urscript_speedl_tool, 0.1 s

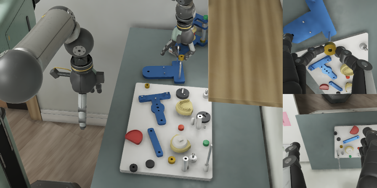R -163 844 822, 0 100 0, 9 0 100, 126, tips 0 -75 145, 23 74 147, 0 74 147, -23 74 147. L 172 1069 1344, 1 100 0, 88 0 -48, 20, tips 0 20 144, 23 -80 144, 0 -18 146, -23 -80 144. Base. Camera 1223, 0 70 72, 100 0 0

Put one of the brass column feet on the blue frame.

speedl(in_tool([0.000, 0.000, 0.000, 0.00, 0.00, 0.00]), a=5) # right
rq_move(0) # right
set_thumb([0.000, 0.000, 0.000]) # right
set_index([0.000, 0.000, 0.000]) # right
set_middle([0.000, 0.000, 0.000]) # right
set_ring([0.000, 0.000, 0.000]) # right
speedl(in_tool([-0.003, 0.000, 0.031, 0.04, -0.02, 0.00]), a=5) # left
rq_move(244) # left
set_thumb([0.000, 0.000, 0.000]) # left
set_index([0.000, 0.000, 0.000]) # left
set_middle([0.000, 0.000, 0.000]) # left
set_ring([0.000, 0.000, 0.000]) # left
set_base([0.000, 0.000, 0.00])
